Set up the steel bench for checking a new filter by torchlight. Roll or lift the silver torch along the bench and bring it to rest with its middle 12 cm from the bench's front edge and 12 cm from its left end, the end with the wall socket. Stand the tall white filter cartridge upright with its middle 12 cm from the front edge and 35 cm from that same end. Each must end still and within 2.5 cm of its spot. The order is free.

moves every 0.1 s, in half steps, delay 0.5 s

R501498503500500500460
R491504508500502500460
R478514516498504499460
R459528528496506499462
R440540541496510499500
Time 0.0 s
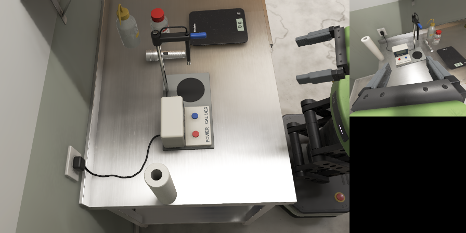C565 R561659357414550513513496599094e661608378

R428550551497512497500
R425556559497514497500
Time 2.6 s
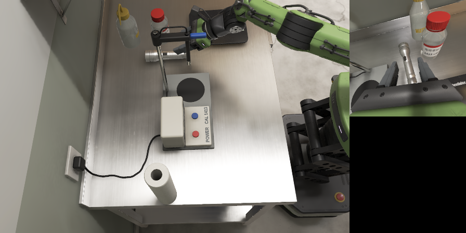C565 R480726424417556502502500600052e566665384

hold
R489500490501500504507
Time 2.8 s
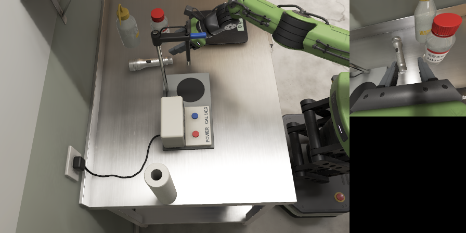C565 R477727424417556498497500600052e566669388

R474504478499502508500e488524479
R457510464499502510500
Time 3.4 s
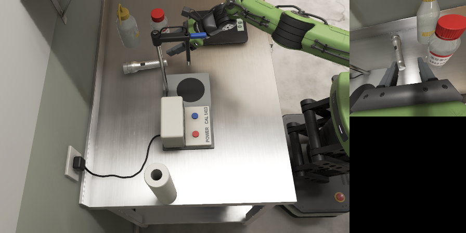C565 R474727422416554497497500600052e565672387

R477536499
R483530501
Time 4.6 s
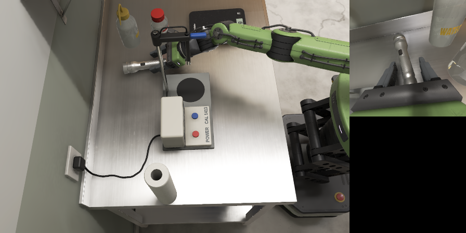C565 R459740415413549498498500600059e566692393

hold
R504496499500500500460
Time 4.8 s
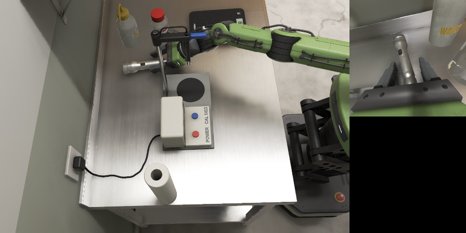C565 R459740415413549498498500600059e566692393

R504498499500500500465
hold
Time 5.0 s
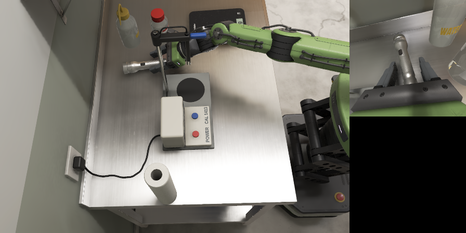C565 R459740415413549498498500600059e566692393

R503496499
R504480499
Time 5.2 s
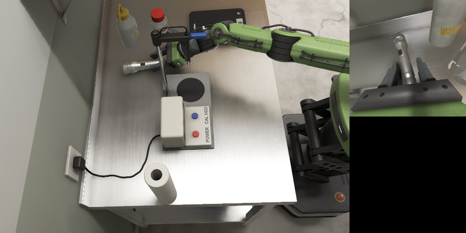C565 R459740415413549498498500600040e566692393

R506464500
R517446499
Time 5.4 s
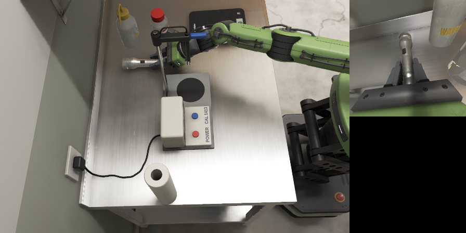C565 R459739415413549498498500600030e566692393

R532446498
R532456498
R525472500
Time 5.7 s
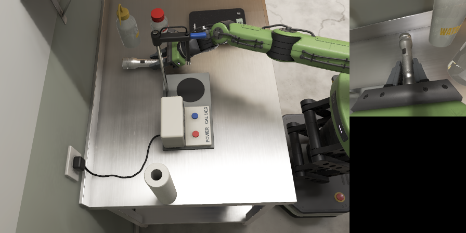C565 R459739415413549498498500600030e566692393

R515486501
hold
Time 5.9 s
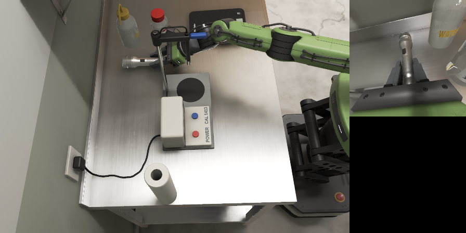C565 R459736415413549498498500600030e565688391

hold
hold
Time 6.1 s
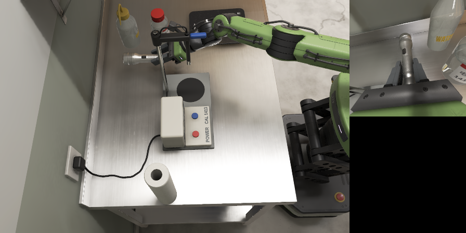C565 R463731415413549498498500600030e564680386

hold
hold
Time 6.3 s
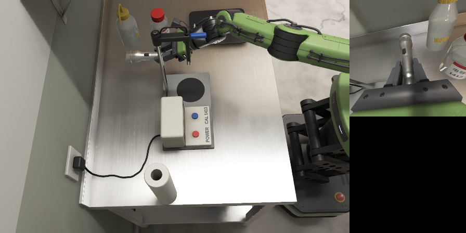C565 R466728415413549498498500600030e564675383

R503494499
R504492499
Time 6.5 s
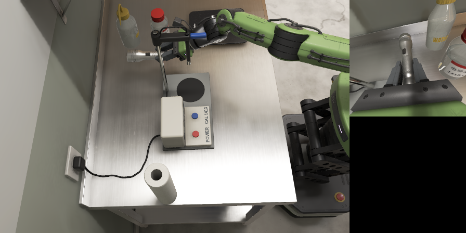C565 R466728415413549498498500600030e564675383

hold
hold
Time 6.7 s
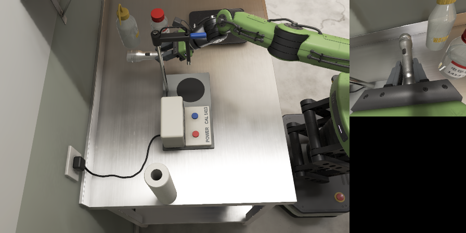C565 R466728415413549498498500600030e564675383

hold
R515508501
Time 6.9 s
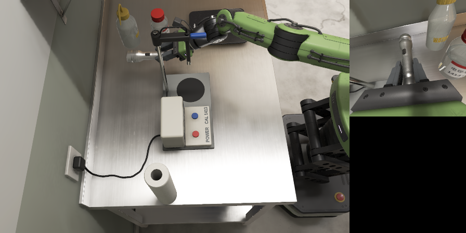C565 R466728415413549498498500600030e564675383

R527518501
R536526500500500500500
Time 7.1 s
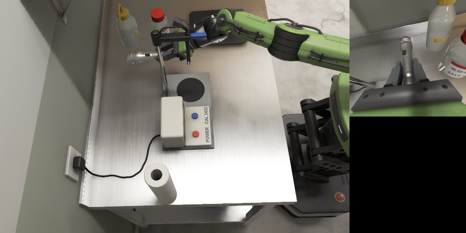C565 R466727415413549498498500600030e564675383

R540528501e493512478
R534528501e493522477
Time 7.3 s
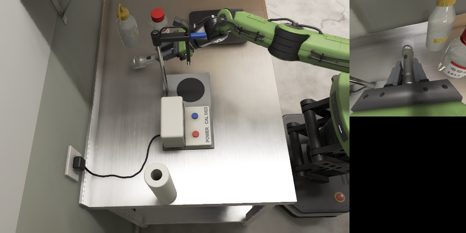C565 R466727415413549498498500600029e564675383

R525524502e494526481
R517520499
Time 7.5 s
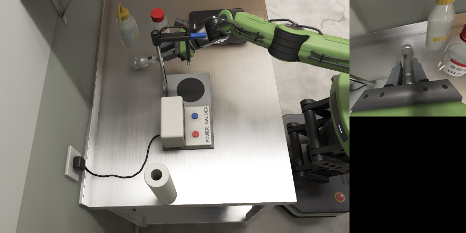C565 R468729415412548498498500600029e563675382

R513514500501500498520
hold
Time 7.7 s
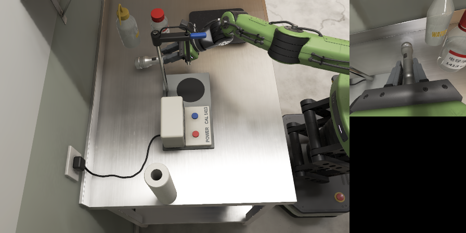C565 R471732415412548498498500600029e563674380

hold
hold
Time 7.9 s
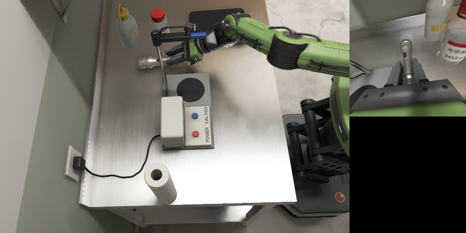C565 R475735415412548498498500600029e562677377

hold
hold
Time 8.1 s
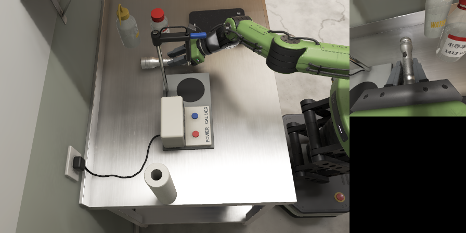C565 R476737415412548498498500600029e562679376

hold
hold
